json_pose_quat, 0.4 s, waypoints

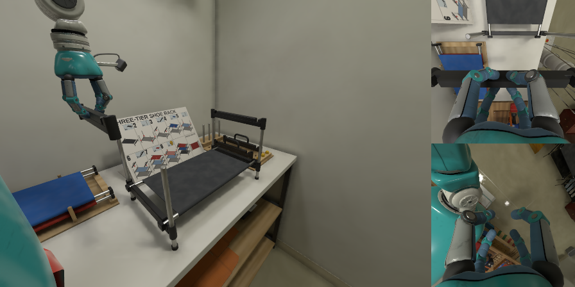R -81 -306 709, -1 -19 -98, -100 0 1, 40, tips 0 -27 123, 27 0 123, 0 27 123, -27 0 123. L 224 542 357, -1 -2 -100, 71 -71 0, 20, tips 0 16 121, 18 0 122, 0 -17 122, -17 0 122. Base. Head 43 23. Camera 144 63 439, 67 63 -39, 68 -73 0
{"right": {"position": [-0.081, -0.306, 0.709], "rotation": [0.072, 0.704, -0.703, 0.065], "gripper": 0.040, "thumb": [0.000, -0.027, 0.123], "index": [0.027, 0.000, 0.123], "middle": [0.000, 0.027, 0.123], "ring": [-0.027, 0.000, 0.123]}, "left": {"position": [0.224, 0.542, 0.357], "rotation": [0.006, 0.923, 0.384, -0.009], "gripper": 0.020, "thumb": [0.000, 0.016, 0.121], "index": [0.018, 0.000, 0.122], "middle": [0.000, -0.017, 0.122], "ring": [-0.017, 0.000, 0.122]}, "base": [0.000, 0.000, 0.000], "head": [0.749, 0.401]}

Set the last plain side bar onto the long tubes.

{"left": {"position": [0.281, 0.486, 0.342], "rotation": [0.001, 0.924, 0.383, 0.003], "gripper": 0.005, "thumb": [0.000, -0.010, 0.103], "index": [-0.022, -0.001, 0.085], "middle": [0.001, 0.023, 0.084], "ring": [0.022, -0.001, 0.086]}, "head": [0.746, 0.401]}
